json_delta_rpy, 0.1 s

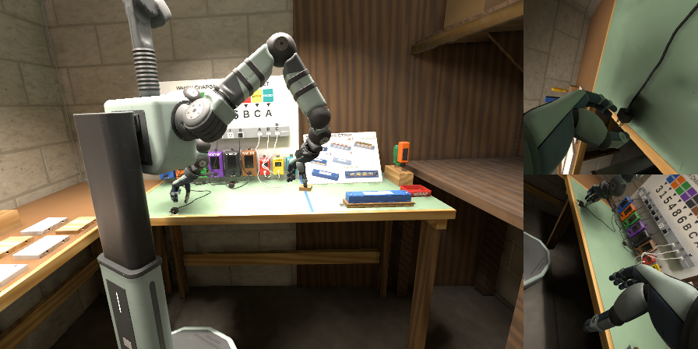R 332 -379 175, 0 0 -100, 43 90 0, 76, tips 13 -5 104, 18 83 105, 3 84 105, -10 84 102. L 225 131 60, -30 -7 -95, 23 -97 0, 38, tips 13 -14 105, 20 -64 106, 5 -65 105, -9 -34 55. Base. Camera -496 -771 447, 81 53 -25, 54 -84 -5

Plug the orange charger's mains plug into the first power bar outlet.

{"left": {"position": {"x": -1.5, "y": 1.8, "z": -1.4}, "rotation": {"roll": -0.7, "pitch": 2.3, "yaw": 0.0}}}
